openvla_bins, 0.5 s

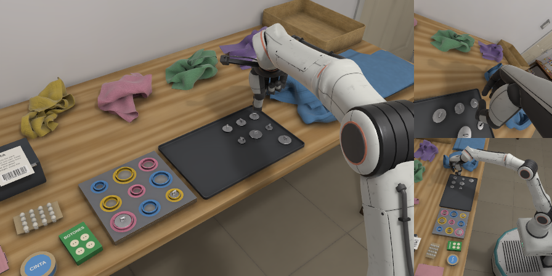R 149 -102 1184, -1 76 64, 15 -64 76, 2, tips 24 50 155, 26 84 156, 9 62 105, -14 58 94, -30 56 85. Camera 1529, 2 -76 -65

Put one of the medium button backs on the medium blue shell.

128 137 136 128 128 128 3 128 128 128 128 128 128 128 128 128 128 128 128 128 128 128
